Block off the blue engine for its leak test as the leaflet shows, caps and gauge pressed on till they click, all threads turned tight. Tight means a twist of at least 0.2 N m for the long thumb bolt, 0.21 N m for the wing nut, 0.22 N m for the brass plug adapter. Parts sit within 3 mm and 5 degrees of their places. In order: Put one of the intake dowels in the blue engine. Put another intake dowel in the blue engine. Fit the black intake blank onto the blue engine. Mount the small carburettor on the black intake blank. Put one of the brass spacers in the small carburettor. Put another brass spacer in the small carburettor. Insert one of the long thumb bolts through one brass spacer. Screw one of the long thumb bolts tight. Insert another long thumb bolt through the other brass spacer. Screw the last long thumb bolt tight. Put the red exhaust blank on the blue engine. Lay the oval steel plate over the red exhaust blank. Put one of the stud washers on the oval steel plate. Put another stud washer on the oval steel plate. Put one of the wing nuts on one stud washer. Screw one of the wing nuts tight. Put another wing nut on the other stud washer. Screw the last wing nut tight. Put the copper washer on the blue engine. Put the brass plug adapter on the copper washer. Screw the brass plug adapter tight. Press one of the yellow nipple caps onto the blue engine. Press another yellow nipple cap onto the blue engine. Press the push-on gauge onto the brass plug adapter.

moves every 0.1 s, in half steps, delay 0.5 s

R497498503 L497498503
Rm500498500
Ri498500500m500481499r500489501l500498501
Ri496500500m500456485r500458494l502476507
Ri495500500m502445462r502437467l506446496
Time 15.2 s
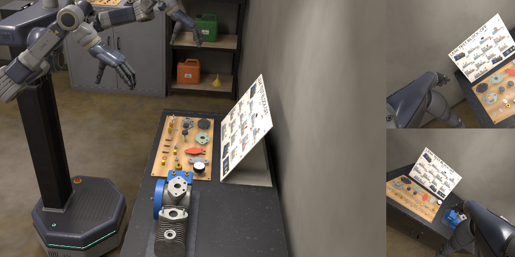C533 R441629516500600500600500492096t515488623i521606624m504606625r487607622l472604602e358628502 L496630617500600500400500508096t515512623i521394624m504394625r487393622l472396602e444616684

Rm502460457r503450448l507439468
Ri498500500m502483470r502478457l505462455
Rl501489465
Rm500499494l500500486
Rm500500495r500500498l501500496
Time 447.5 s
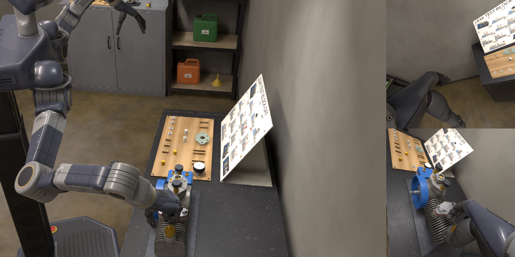C533 R486684418499600500581501559031t518525624i523570625m506570625r490540566l478539559e404662429 L433630647500600500406500467096t515512623i521394624m504394625r487393622l472396602e356626673

R525498501i500497500m501500500
R507496505m500501500
Ri500501500
Ri500501500m500501500
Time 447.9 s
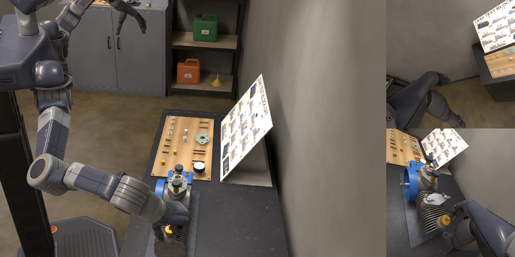C533 R493684408498600501581501559034t515524624i524575626m506571625r490540566l478539559e413656429 L434630648500600500406500467096t515512623i521394624m504394625r487393622l472396602e356626673

R499500504
R502500520
R501498541e481516498
R486496556
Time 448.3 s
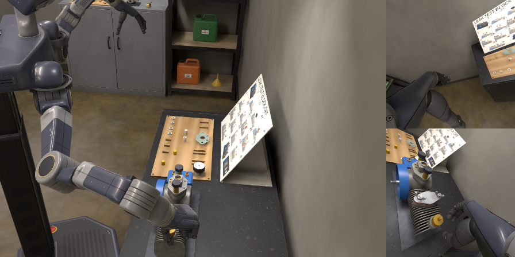C533 R498685407498600500581501559031t515523624i524569625m506570625r490540566l478539559e418653430 L434630647500600500405500467096t515512623i521394624m504394625r487393622l472396602e357626672

R468496558
R451498549t507502500
R445496538t516508501
R453494510t511511499
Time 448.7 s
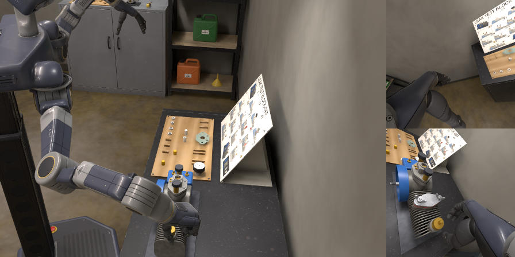C533 R498685410499600500581501559032t515523624i524570625m507570625r490540566l478539559e418654430 L434630647500600500405500467096t515512623i521394624m504394625r487393622l472396602e357626673

R466500483t502503500
R486502456t498500500
R508500443
R529500445t498499500
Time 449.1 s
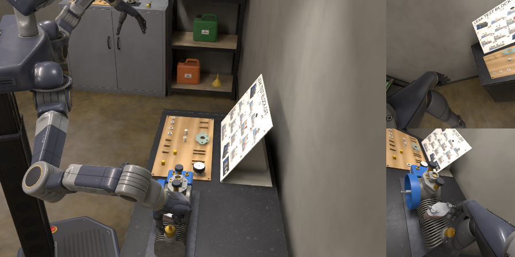C533 R491685419499600500581501559036t512519625i523570625m507571625r490540566l478539559e409661429 L434629646500600500405500467096t515512623i521394624m504394625r487393622l472396602e357626672

R539502444m498492499
R543502464m498490498e549460502
R541500489i498492499m499497500
R529498520m500501500
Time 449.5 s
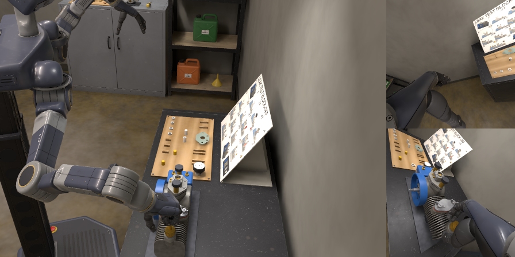C533 R486684415499600501581501559033t516524624i524570625m508574626r490540566l478539559e405662429 L434630647500600500406500467096t515512623i521394624m504394625r487393622l472396602e356626673

R510498547i500499500
R488496558i500501500
R467496556
R451498549t507503500
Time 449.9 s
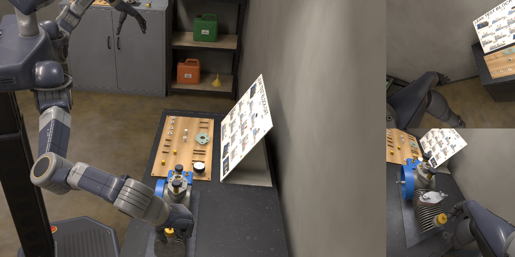C533 R495685407498600501581501559032t515524624i524571625m506569625r490540566l478539559e415654429 L434630647500600500405500467096t515512623i521394624m504394625r487393622l472396602e357626673

R445496538t515509501e449528499
R453496510t510510499e461512498
R466500483t502502500
R487502458t498499500i501502501
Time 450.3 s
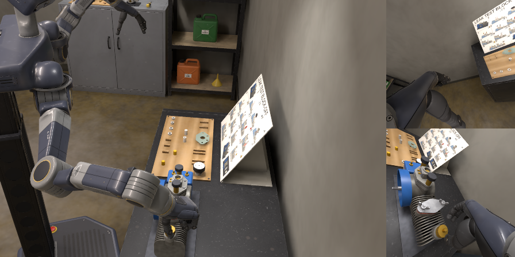C533 R497685415499600499581502558037t505519624i523570625m506571625r490540566l478539559e415657429 L434630647500600500405500467096t515512623i521394624m504394625r487393622l472396602e357626672

R508500443i501500500
R529500443m500499500
R539500444m498492499
R543502464i498496500m498490498
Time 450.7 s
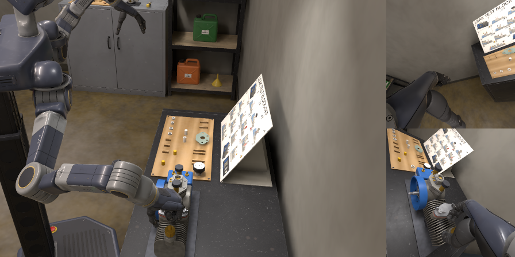C533 R487684420499600499581501559031t518525624i523570625m506571625r490540566l478539559e404663429 L433630647500600500406500467096t515512623i521394624m504394625r487393622l472396602e356626673

R541502489i497492499m500497499
R529498520m501500500
R512496545i500499500m500501500e490512500
R488498558i501501500
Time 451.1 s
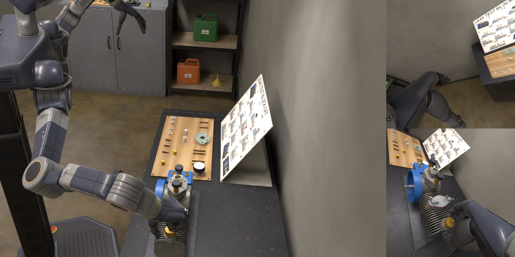C533 R491684410499600501580501560037t515523624i526576626m507575626r490540566l478539559e410658429 L434630648500600500406500467096t515512623i521394624m504394625r487393622l472396602e356626673

R468496558m500501500
R451498549
R445496538t514509500
R453496510t509510499
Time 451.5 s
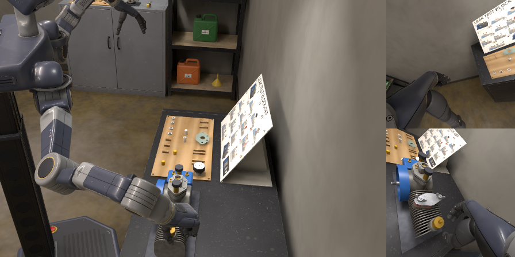C533 R498685410498600500581501559031t515523624i523569625m507569625r490540566l478539559e418654430 L434629646500600500405500467096t515512623i521394624m504394625r487393622l472396602e357626673

R466500483t502503500
R487502458t499500500i501503501
R508500443i500501500
R527500443t498499500
